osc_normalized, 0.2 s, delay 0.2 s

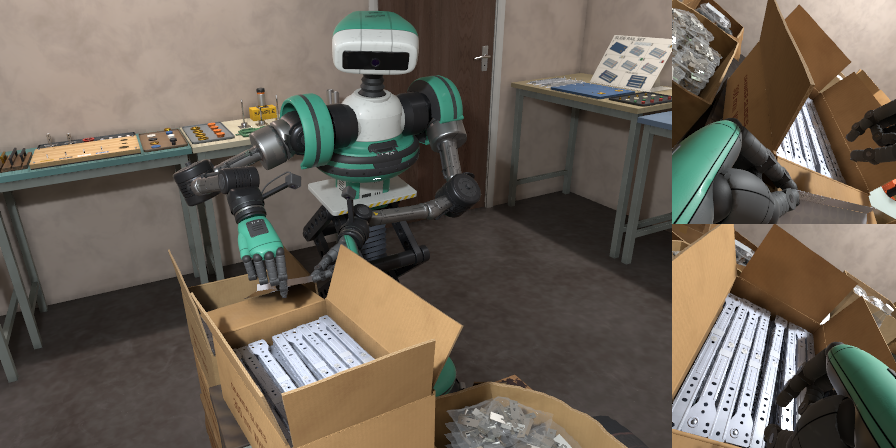R 524 -466 969, 15 9 -98, 98 -14 13, 8, tips 15 32 124, 15 66 125, 7 44 74, -10 40 66, -22 39 60. L 446 -361 923, 15 -97 -21, -98 -18 11, 0, tips 15 -43 124, 17 -52 125, 7 -45 63, -10 -43 56, -22 -42 51. Base. Camera 1391 -743 1483, -83 38 -40, 44 90 -5

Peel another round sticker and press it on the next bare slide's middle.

[-0.171, 0.099, -0.013, 0.109, 0.046, 0.059, 0.90, 0.000, 0.003, 0.004, 0.000, -0.004, 0.004, 0.005, -0.001, 0.002, 0.000, 0.000, 0.000, -0.001, 0.000, 0.007, 0.000, 0.000, 0.000, 0.000, 0.000, 0.000, 1.00, 0.000, 0.000, 0.000, 0.000, 0.000, 0.000, 0.000, 0.000, 0.000, 0.000, 0.000, 0.000, 0.000, 0.000, 0.000, 0.000, 0.000, 0.000]
